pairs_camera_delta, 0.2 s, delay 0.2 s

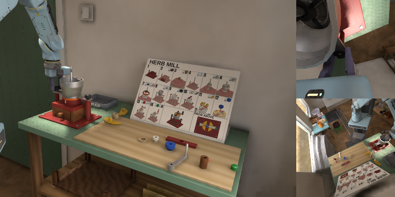R -418 -49 1068, -7 95 30, -64 19 -74, 26. Base. Camera 429, 7 -95 -30

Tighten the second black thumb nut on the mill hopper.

position x=-5 y=-4 z=+11 rotation rx=-3.9 ry=+50.7 rz=+16.0 grip=-26 | base forward=+0 left=+0 turn_left=+0.0
